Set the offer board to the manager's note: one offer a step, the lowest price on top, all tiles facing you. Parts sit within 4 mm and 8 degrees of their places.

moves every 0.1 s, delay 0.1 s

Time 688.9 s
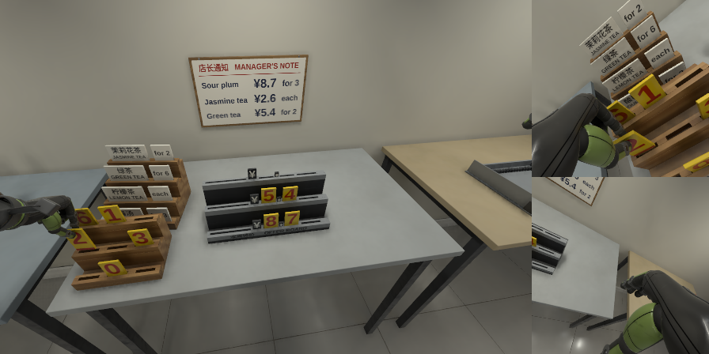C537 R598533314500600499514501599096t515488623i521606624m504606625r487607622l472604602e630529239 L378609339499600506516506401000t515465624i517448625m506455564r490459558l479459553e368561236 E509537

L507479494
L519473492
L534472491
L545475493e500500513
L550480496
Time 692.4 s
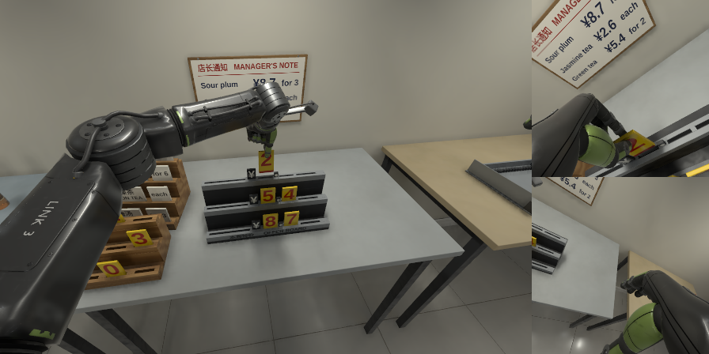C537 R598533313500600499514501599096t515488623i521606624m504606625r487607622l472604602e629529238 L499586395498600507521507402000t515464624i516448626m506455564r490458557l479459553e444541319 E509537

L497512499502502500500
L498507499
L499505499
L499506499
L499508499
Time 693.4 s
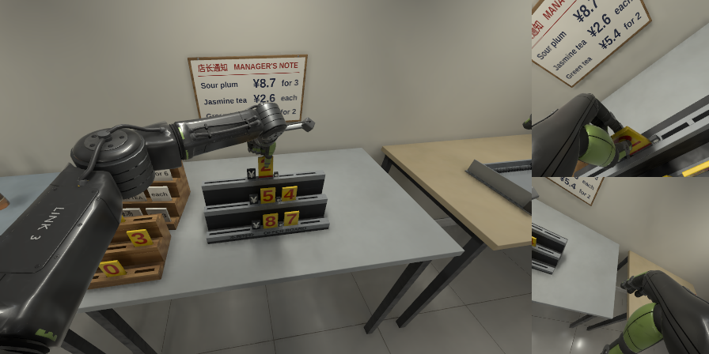C537 R598533314500600499514501599096t515488623i521606624m504606625r487607622l472604602e629529239 L499595395498600509519509402000t516464624i516448626m506455564r490458557l479459553e442547320 E509537

hold
L499501498t500494498
L499501498t500497499i500503499
Lt500501500i500499500
L498500498t500502500i499497500
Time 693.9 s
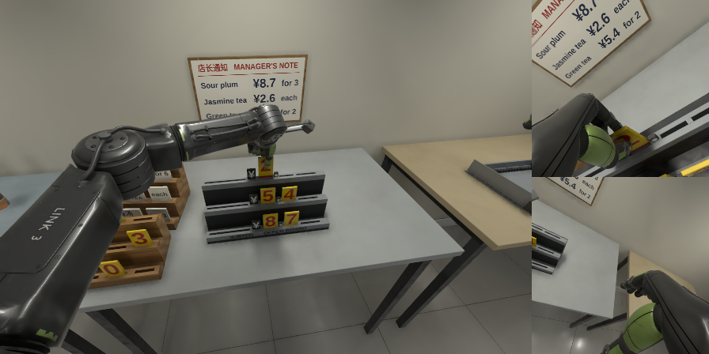C537 R598533313500600499514501599096t515488623i521606624m504606625r487607622l472604602e629529239 L499595395498600509519509402000t516465624i516447626m506455564r490458557l479459553e442547320 E509537

L498497498t500504500i499496500
L498493499t500512500i499485499m500501503r500500502l500500502
L499484499t500509500i499487500m500501505l500501504
L497477498t499504500m500499504r500502506
L490475495m500499504l500500503e492486497
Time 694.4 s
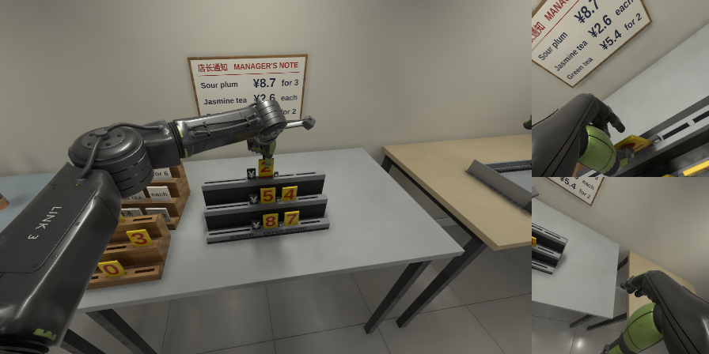C537 R598533313500600499514501599096t515488623i521606624m504606625r487607622l472604602e629529238 L499590395498600509519509402016t515475624i515433625m507456569r490459560l478460556e442544319 E509537

L479477492500500499500t500499500m500499503r500499503l500500502
L466482488500500497500r500500502l500500502
L455486484500500496500m500500502r500500502
L449490482501501495500
L449493482501501494500r500500501l501501501e445500480
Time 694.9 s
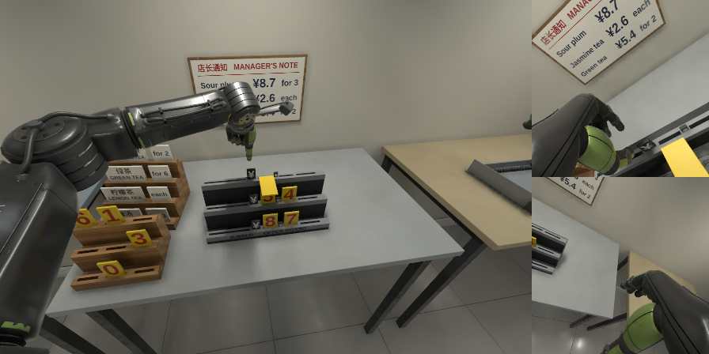C537 R598533313500600499514501599096t515488623i521606624m504606625r487607622l472604602e629529238 L481582388503599510519509402016t515474624i515432626m507455572r490459565l478460559e420541314 E509537

L449496481500501494500m500501501
L450497481500501494500
L450499481500501494500m500501501
L449500481500501494500
L449501481500501494500
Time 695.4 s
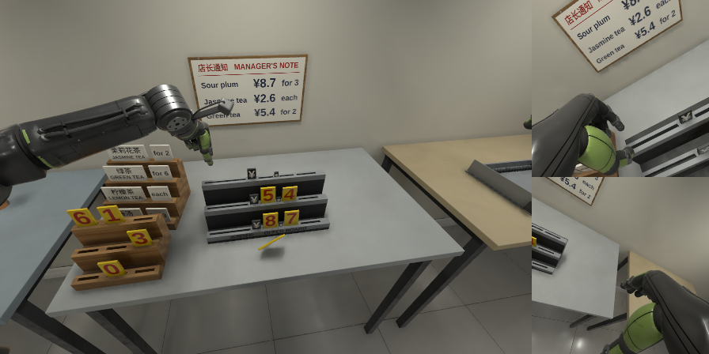C537 R598533313500600499514501599096t515488623i521606624m504606625r487607622l472604602e629529238 L455581379515598511519508402015t515474624i515432626m507456574r490459566l479461559e393544298 E509537

L449502481501501494500e463510462
L450502481501501494500e467509460
L450502481500501494500e471509459
L450502481500501494500
L450502482500501495500
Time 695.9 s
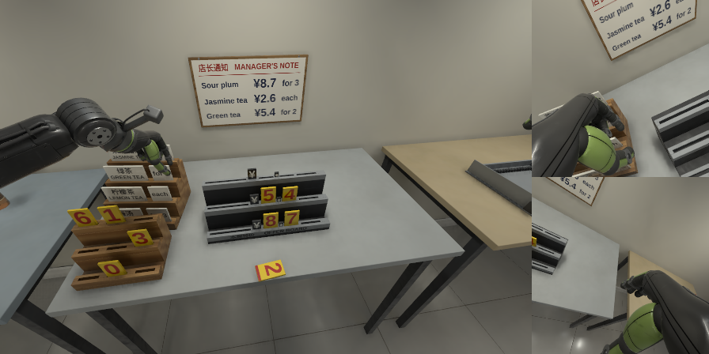C537 R598533314500600499514501599096t515488623i521606624m504606625r487607622l472604602e629529239 L428582369526596512518507402015t515474624i515432626m507457574r490459566l479461559e376550276 E509537

L451502482500501495500
L451502482501501494500
L450502481501501494500
L450501482500501494500
L450501482500501495500
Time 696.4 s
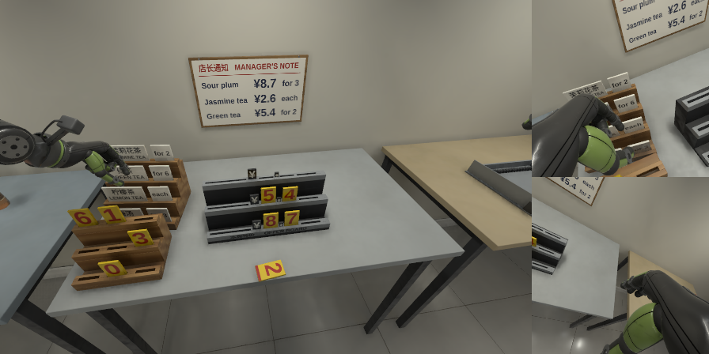C537 R598533314500600499514501599096t515488623i521606624m504606625r487607622l472604602e630529239 L402584360536592512517507402015t515474624i515432626m507457574r490459566l479461559e369555256 E509537

L451501483500501495500
L453501483500501496500
L457501485500501497500e500505486
L466502488e500505491
L477503491e501503495
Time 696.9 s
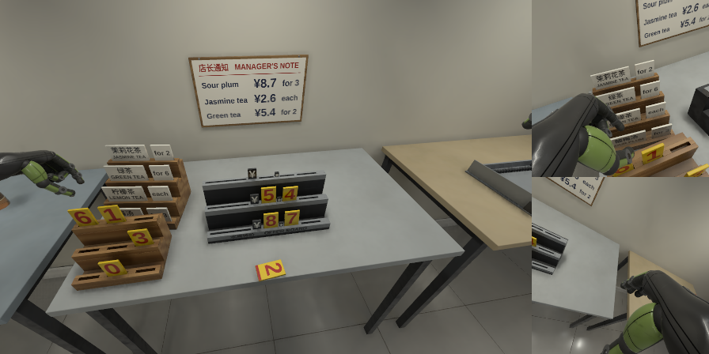C537 R598532314500600499515501599096t515488623i521606624m504606625r487607622l472604602e630529239 L378584352543590512516506401015t515474624i515432626m507457574r490459566l479461559e368556247 E509537

L489501495e501501497
hold
hold
hold
L501510499t500496500i500506500
